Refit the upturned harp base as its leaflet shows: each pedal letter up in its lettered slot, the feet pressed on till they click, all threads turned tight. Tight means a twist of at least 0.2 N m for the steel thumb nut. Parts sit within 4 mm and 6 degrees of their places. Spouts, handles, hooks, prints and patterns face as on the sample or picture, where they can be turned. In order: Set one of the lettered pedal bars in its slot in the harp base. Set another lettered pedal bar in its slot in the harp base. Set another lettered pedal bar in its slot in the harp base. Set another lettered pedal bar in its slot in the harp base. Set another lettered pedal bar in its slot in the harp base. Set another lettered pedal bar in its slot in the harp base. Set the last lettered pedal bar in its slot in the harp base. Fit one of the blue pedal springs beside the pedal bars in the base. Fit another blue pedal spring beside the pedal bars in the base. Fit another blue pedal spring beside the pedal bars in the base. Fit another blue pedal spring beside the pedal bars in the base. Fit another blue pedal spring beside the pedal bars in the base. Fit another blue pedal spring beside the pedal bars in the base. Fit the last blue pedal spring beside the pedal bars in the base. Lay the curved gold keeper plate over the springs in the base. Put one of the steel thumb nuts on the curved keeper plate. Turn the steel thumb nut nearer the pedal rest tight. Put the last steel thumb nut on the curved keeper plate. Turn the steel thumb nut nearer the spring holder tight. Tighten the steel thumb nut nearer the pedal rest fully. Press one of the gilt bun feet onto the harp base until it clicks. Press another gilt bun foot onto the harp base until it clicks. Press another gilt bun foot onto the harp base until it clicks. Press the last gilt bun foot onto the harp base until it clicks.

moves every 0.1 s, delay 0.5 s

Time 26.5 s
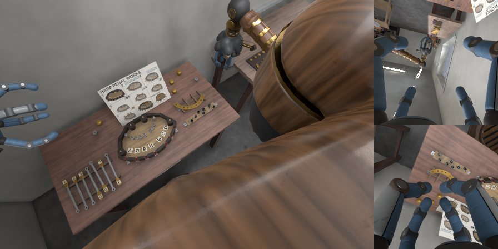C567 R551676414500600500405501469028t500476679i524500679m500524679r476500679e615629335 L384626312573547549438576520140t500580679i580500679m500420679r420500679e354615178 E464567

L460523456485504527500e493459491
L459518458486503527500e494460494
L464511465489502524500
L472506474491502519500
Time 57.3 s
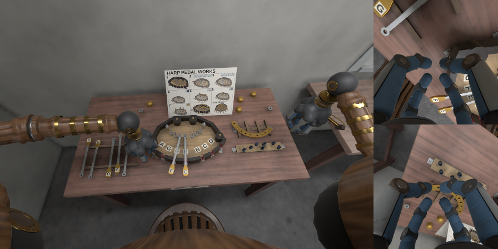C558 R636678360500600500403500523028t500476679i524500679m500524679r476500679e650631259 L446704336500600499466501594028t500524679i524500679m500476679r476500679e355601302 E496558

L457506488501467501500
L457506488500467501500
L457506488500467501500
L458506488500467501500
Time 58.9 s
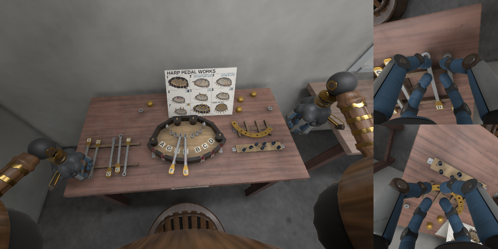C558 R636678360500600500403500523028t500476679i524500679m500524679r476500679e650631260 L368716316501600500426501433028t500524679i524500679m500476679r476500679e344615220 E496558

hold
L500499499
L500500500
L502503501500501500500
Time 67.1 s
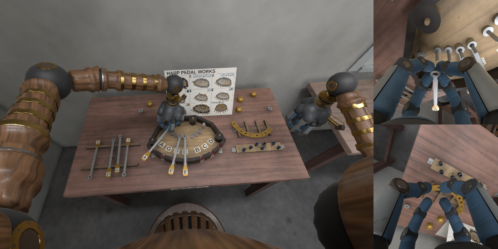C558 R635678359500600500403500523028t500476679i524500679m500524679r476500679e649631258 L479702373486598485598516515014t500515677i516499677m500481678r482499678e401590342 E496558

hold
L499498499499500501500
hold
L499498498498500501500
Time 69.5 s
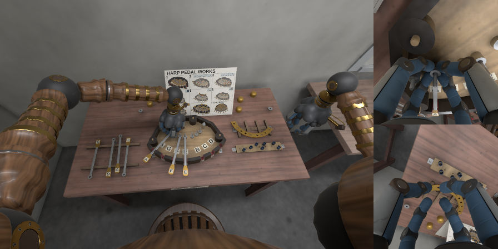C558 R635678359500600500403500523028t500476679i524500679m500524679r476500679e649631258 L480717373490599488599511512014t500515677i517499677m501482678r483499678e403599340 E496558

L499499499500500500500t499484490i475503484m497536472r534497474
Lt500493496i489501494m498517490r516498491
Lt500501500i500500501m500499500r499500500
Lt500501500i501500500
Lt500502500i501500500m500499500r499500500
Lt500502500i502501499m500499499r499500499
Lt500503500i502501499m500498499r498500499
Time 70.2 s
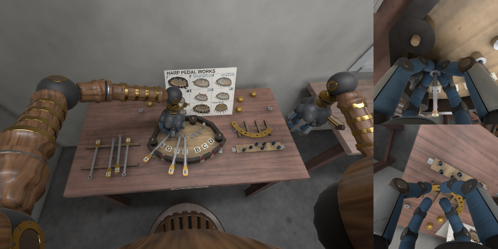C558 R635678359500600500403500523028t500476679i524500679m500524679r476500679e649631258 L480717373490599488599511512014t500516677i517500678m501482678r483500678e403599340 E496558

Li502501499
Lt500503500
L499494498i501500500
L499488497t500505502i502500502m499500501r499500501
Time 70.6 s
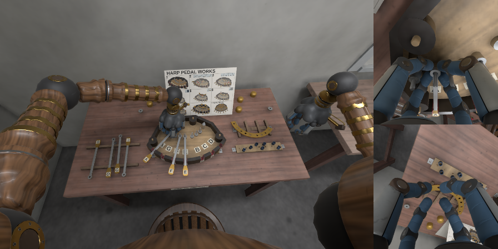C558 R635678359500600500403500523028t500476679i524500679m500524679r476500679e649631258 L480717373490599488599511512019t500518677i519499678m501479679r480500679e403599340 E496558

L499478497t500501501i499500500m499502499r502500499
L498469498501499500500t500495498i492500496m499509496r508500496
L493459498502495500500t500501500i499500500m499500500r499500500
L488453496502490500500t500498499i496500498m500505498r504500499
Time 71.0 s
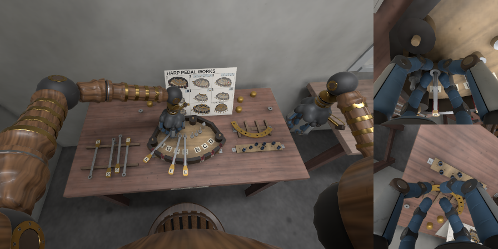C558 R635678359500600500403500523028t500476679i524500679m500524679r476500679e649631258 L480716373490599488599511512023t500520677i521500677m501477678r478500678e403599340 E496558

L476459493503486499500t500503502i506500503m500495503r495500503
L464471489503483499500
L455488486503483499500e457495476
L451502484503484499500i502500501e457503471
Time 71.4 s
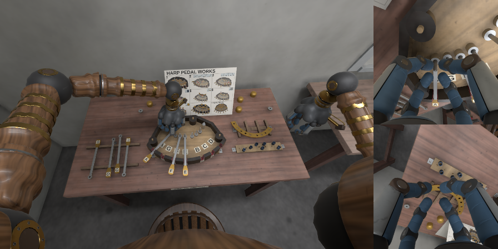C558 R635678359500600500403500523028t500476679i524500679m500524679r476500679e649631258 L479706372490599489598511514018t500520677i518500676m500482676r482500676e400594341 E496558

L451513483502486499500e460507469
L452518484502488499500e464508468
L452521485502489499500e467509467
L453521484502489499500e469508466
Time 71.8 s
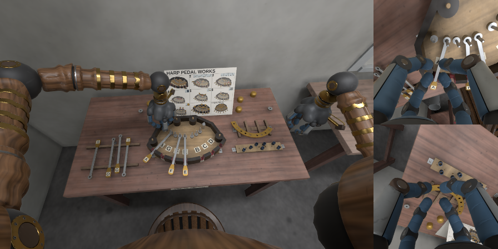C558 R635678359500600500403500523028t500476679i524500679m500524679r476500679e649631258 L467690369494600493593509536024t500522678i522500678m500478678r479500678e385583336 E496558

L452521484502490500500e471508465
L452520485501491500500
L453521485501492499500
L453522485502492499500
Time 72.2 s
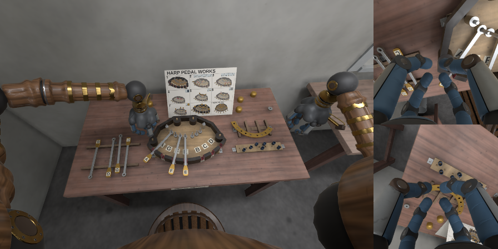C558 R636678360500600500403500523028t500476679i524500679m500524679r476500679e650631258 L447696363496600496584505554026t500522679i523500679m500477679r478500678e366585322 E496558

L455522485502491499500
L459521486502491499500
L470519490501493499500
L483516494501495500500
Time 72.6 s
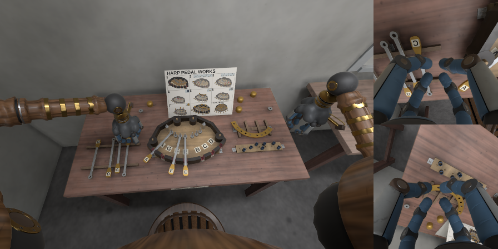C558 R636678360500600500403500523028t500476679i524500679m500524679r476500679e650631259 L426706357498600498575503566026t500522679i523500679m500477679r478500678e353588306 E496558

L494510497
L499503499
hold
hold
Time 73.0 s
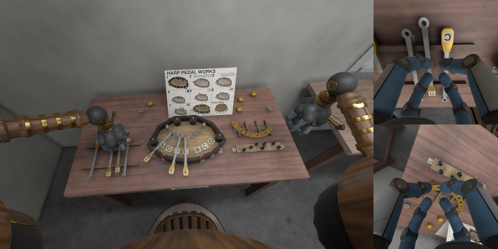C558 R636678360500600500403500523028t500476679i524500679m500524679r476500679e650631259 L408716351500600500566500575026t500522679i523500679m500477679r478500678e344591290 E496558

L500504499
L500509498499499500500
L500511498
L499511499
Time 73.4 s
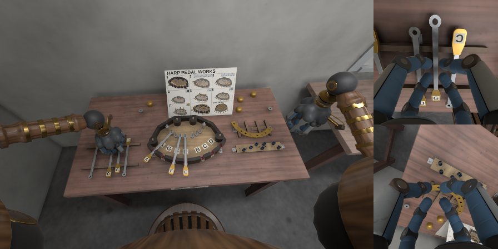C558 R636678360500600500403500523028t500476679i524500679m500524679r476500679e650631259 L405719350500600501563500577026t500522679i523500679m500477679r478500678e343594287 E496558

L499511499
L500510499
hold
hold
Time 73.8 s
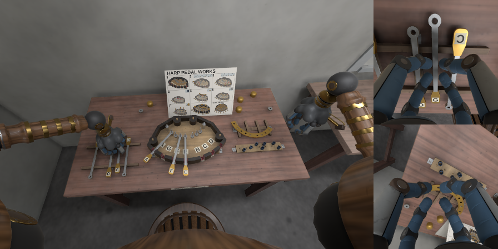C558 R636678360501600500403500523028t500476679i524500679m500524679r476500679e650631259 L406722350500600500563500578026t500522679i523500679m500477679r478500678e344595287 E496558

Lt500498500i497500500m500503500r502500500
Lt500496500i495500500m500505500r504500500
L499500499t500496500i495500500m500505500
Lt500501500i497500500m500501500r505500500
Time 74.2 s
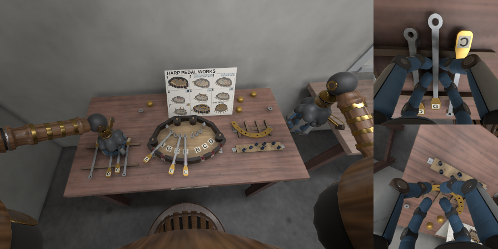C558 R636678360501600500403500523028t500476679i524500679m500524679r476500679e650631259 L405727350500600499563501578026t500522679i523500679m500477679r478500678e345598288 E496558

Lt500493496i489500494m500512493r511500494
L500500499t500485491i478501486m500523485r522500486
Lt500479487i470501479m499531479r529499479
Li472503481m497527482r526497482
Lt500483489i474505482r523495484
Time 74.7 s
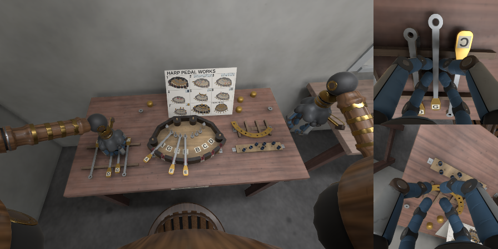C558 R636678360500600500403500523028t500476679i524500679m500524679r476500679e650631259 L405727350500600500563500578021t500520679i520500679m500480680r479500679e345598288 E496558

Li474506483r523493485
Li474507483m496525484
L500497499i474508483r523492485
L500491499
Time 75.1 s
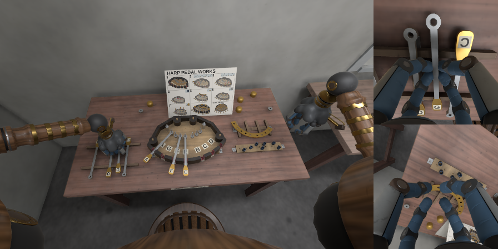C558 R636678360500600500403500523028t500476679i524500679m500524679r476500679e650631259 L405727350500600500563500578012t500517677i516497677m503485676r485503676e345598288 E496558

L501483499500501500500e497493499
L511473499500505500500i474510483m495525484r523491485
L523466498499510500500
L535468499499512500500i474511482m494525483r523490484
L544474500499511500500
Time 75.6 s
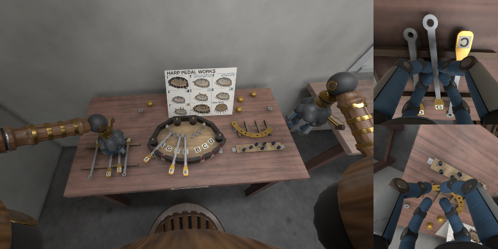C558 R636678360501600500403500523028t500476679i524500679m500524679r476500679e650631259 L405727350500600500563500578011t500516676i515497677m502485676r485504676e345598288 E496558

L548480499499510500500
L549483499499509500500i474512482r523488484
L550486498499509500500
L550487498499510500500
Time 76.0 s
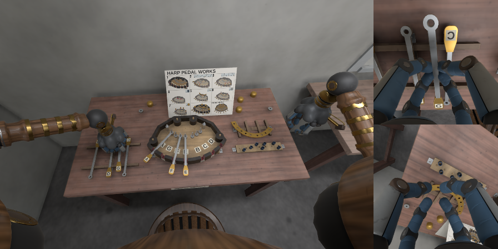C558 R636678360501600500403501523028t500476679i524500679m500524679r476500679e650631259 L410716350500600500569500573012t500516676i516497677m502485677r485504676e344592290 E496558

L550488499499509500500t501483490i474514481m493525483r523487484e529507532
L550488498499508500500
L551489498499509499500
L550492499499510499500
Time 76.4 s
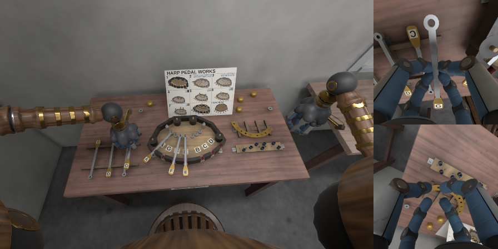C558 R636678360501600500403500523028t500476679i524500679m500524679r476500679e650631259 L430707350499600499579501561012t500516676i516497677m502485677r485503676e351589303 E496558

L547497499499511500500t501483489i474515481m492525483r523486484
L541502499499511500500
L526508499500508499500
L510512499500504499500t501483489i473516481m491525483r523485484
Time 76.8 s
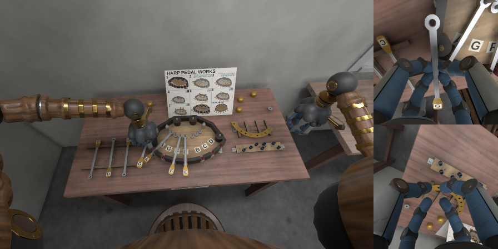C558 R636678360501600500403500523028t500476679i524500679m500524679r476500679e649631259 L453702350498600498587503550012t500516676i516497677m502485677r485503676e364592317 E496558

L501509498
Lt501483489i473517480r523484484
hold
hold
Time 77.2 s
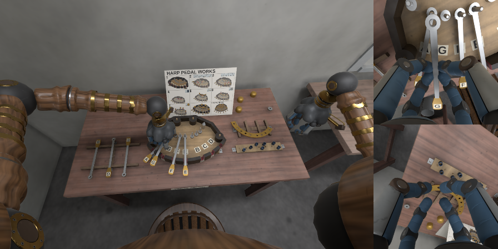C558 R636678360501600500403500523028t500476679i524500679m500524679r476500679e649631258 L473701349498600496594503535012t500516677i516498677m502485677r485503676e380594330 E496558

L498501498
L498503497499501501500t501483489m490525483r523483484
L498504497t501483489m489525483
L498504498t501483490r523482484
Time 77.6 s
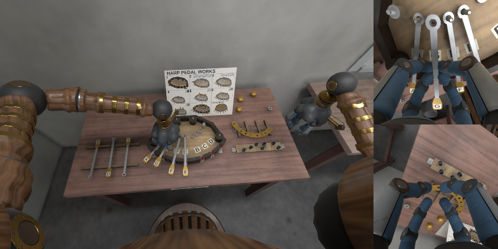C558 R635678359501600500403500523028t500476679i524500679m500524679r476500679e649631258 L476705349498600496595503532012t500516676i516498677m502485677r485503676e383596331 E496558

L498505498t501483489
L499505499t501483489
L499507499t501483489r523483483
L499511499t501483489m488525483
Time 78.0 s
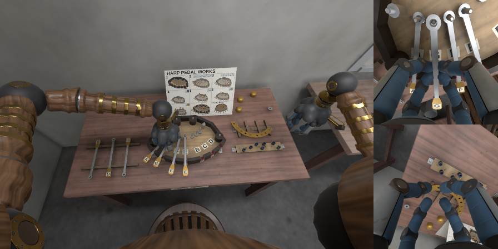C558 R635678360500600500403500523028t500476679i524500679m500524679r476500679e649631258 L476706349498600496595503531012t500516676i516498677m502485677r485502676e383596331 E496558

L499513498t502483489i474517481
L500514498t502483489
L499513498t502483489m488525482
L498511499t502483489
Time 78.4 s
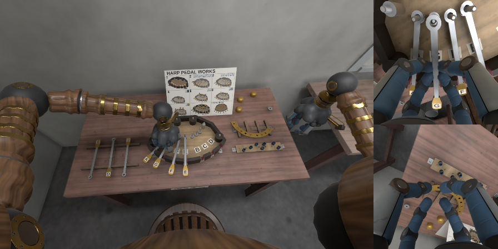C558 R635678360500600500403500523028t500476679i524500679m500524679r476500679e649631258 L476708349498600495595504531012t500516676i516498677m502485677r485502676e383598331 E496558

L499506498t502483489m487525482
L499501498t502483489
Lt502483489
Lt502483489
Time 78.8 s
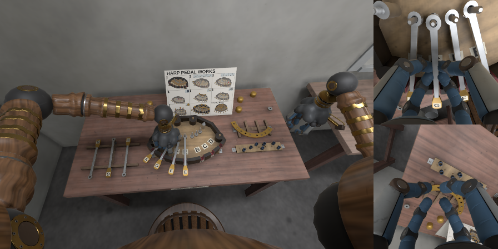C558 R635678359500600500403500523028t500476679i524500679m500524679r476500679e649631258 L476714349498600495595504531012t500516676i516498677m502485677r485502676e385601330 E496558

L499500499t501487492i478510485m494520487r520490487
Lt500495497i493504496m496507496r506496496
Lt500501500i501500500m500499500r499500500
Lt500501500
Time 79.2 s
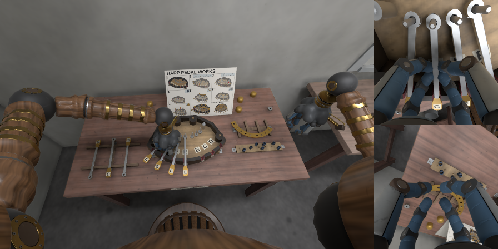C558 R635678359500600500403500523028t500476679i524500679m500524679r476500679e649631258 L476717349497600495595504531012t500516676i516498677m502485677r485502676e386602330 E496558

Lt500502500i501501500m499498500r498499500
Li501501500
Lr498498500
Lm499499500
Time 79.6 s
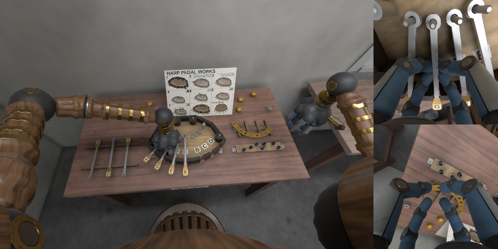C558 R635678360500600500403500523028t500476679i524500679m500524679r476500679e649631258 L476717349497600495595504531013t500517677i517497677m503484677r485503676e386603330 E496558

L499499498t500502500i503502500m499497500r497498500
L499492499t500503500
L498483499501498500500i503502499r497499500e495496499
L495475498501489500500t500500499i501500500r499500500
L490473497501479501500t500501501i503500501m499497501r498500501
L486477497501472501500t500502502i503501502m499496502r497499502
